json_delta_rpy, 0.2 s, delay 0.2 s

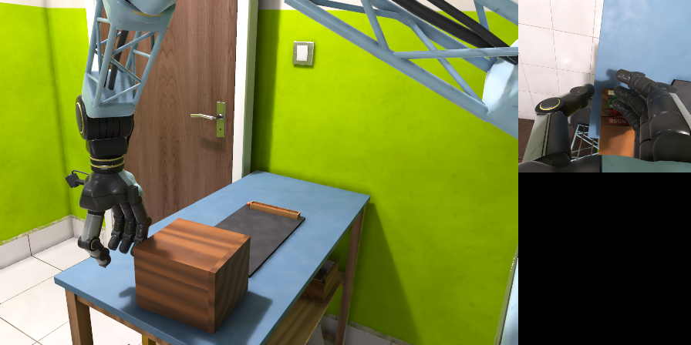R 824 108 900, 0 0 -100, 26 -97 0, 32, tips 0 -29 176, 30 27 179, 0 27 178, -30 27 178. Camera 193 476 1315, 56 -76 -32, -79 -61 5

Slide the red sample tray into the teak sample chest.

{"arm": {"position": {"x": 25.9, "y": -24.9, "z": -0.4}}}
